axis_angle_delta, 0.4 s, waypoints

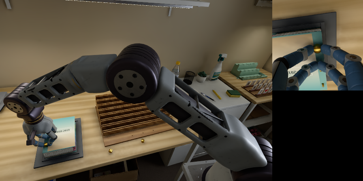R 946 -287 873, 0 -12 -99, 100 6 -1, 10, tips 18 -13 147, 18 13 146, -18 6 146, -18 -5 146. Base. Camera 693 164 1458, -19 -79 -58, -98 16 10

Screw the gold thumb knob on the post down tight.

position: -1.5 0.6 0.0; rotation: -0.01 0.00 -1.00 55.4; gripper: 0.0; thumb: 0.0 1.3 -0.6; index: 0.0 -2.0 -0.9; middle: 0.0 -1.7 -0.9; ring: 0.0 1.8 -0.9
base: 0.0 0.0 0.0
